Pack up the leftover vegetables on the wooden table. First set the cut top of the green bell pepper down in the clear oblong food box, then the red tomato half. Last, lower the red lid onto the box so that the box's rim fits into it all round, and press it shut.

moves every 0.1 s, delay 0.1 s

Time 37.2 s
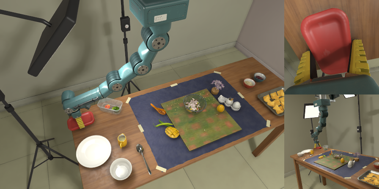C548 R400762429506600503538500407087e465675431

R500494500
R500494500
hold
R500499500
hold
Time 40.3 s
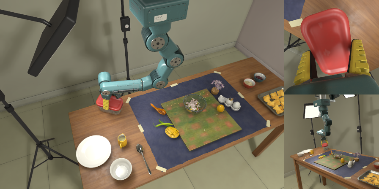C548 R446744453498599512470511405087e522685445

R499509502
R498505504
R497502505
R498501505499499500500
R498502504497499500500
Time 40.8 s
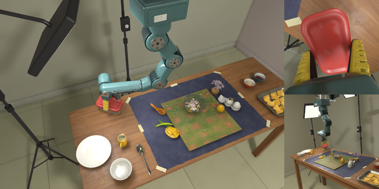C548 R445748455498599512470511405087e521686445

R498503503495500500500
R499504502493500499500
R500504502493500498500
R500503501496500499500
R500503500498500500500
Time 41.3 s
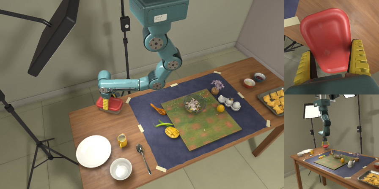C548 R445750456500600501470501405087e519686444

R500503500
hold
hold
R501501500
R501501500500500499510
hold
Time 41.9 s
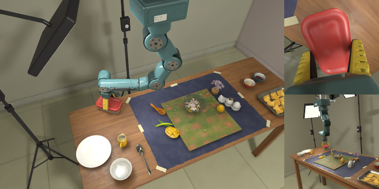C548 R444750456500600500470500404087e518686444

hold
hold
R500499500
R500494500
R500489500
R500488500500500501500
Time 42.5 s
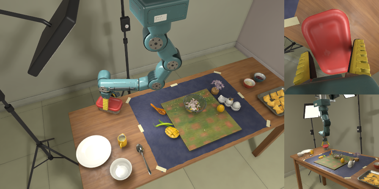C548 R445750456500600500470500404092e518686444

R500489500
R500493500
hold
hold
R500500500500500500470
hold
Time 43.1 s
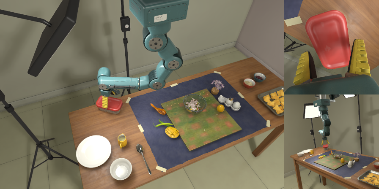C548 R445745456500600500470500404092e519685444

hold
hold
hold
hold
hold
hold
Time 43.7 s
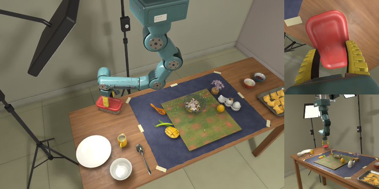C548 R445745456499600500470500404063e519685444

hold
R499504500
R498508500
R499509500
R500509500
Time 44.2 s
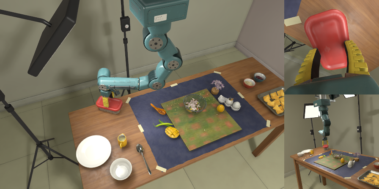C548 R444746456500600500470500404062e518686444

R501511500
R502514500
hold
hold
hold
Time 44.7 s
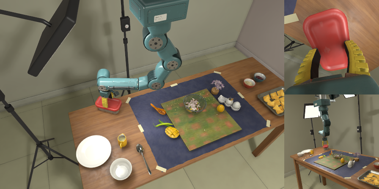C548 R443748456498600500470500404063e518686444

R506509499500500498528
R506503499
R505492499
R502479500
R499467500
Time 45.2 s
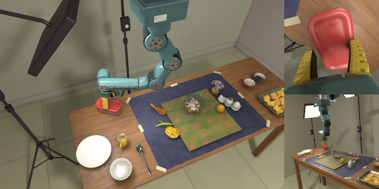C548 R445747456500600500470500404087e518686444

R500464500
R501466500
R500471500
R500480500
R500487500
